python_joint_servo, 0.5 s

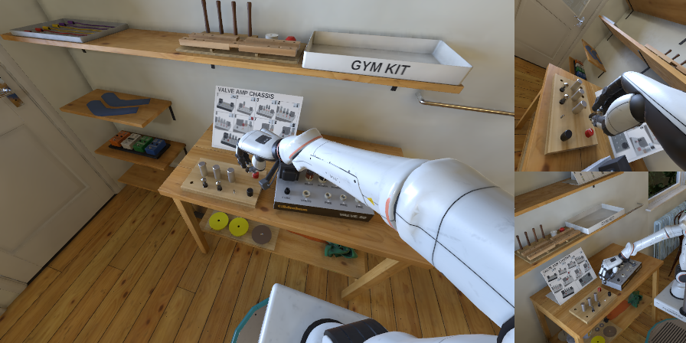R joints -30 -8 128 66 28 -103, 472 368 180, 24 23 -94, 40 86 31, 9, tips 22 51 176, 34 80 178, 9 82 178, -14 61 80, -31 59 72. Torso joints 434. Base. Head 19 47. Camera 16 183 680, 64 22 -73, 32 -95 0
arm.servo_j([-0.527, -0.138, 2.237, 1.153, 0.486, -1.806])
arm.gripper.move(0.009)
arm.move_thumb(0.022, 0.051, 0.176)
arm.move_index(0.034, 0.080, 0.178)
arm.move_middle(0.009, 0.082, 0.178)
arm.move_ring(-0.014, 0.061, 0.080)
arm.move_little(-0.031, 0.059, 0.072)
torso.move(0.434)
base.move(0.000, 0.000, 0.000)
head.move(0.329, 0.824)

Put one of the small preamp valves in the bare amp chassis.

arm.servo_j([-0.219, -0.260, 2.354, 1.091, 0.667, -1.912])
arm.gripper.move(0.000)
arm.move_thumb(0.025, 0.083, 0.163)
arm.move_index(0.031, 0.064, 0.171)
arm.move_middle(0.008, 0.066, 0.170)
arm.move_ring(-0.015, 0.062, 0.079)
head.move(0.328, 0.824)
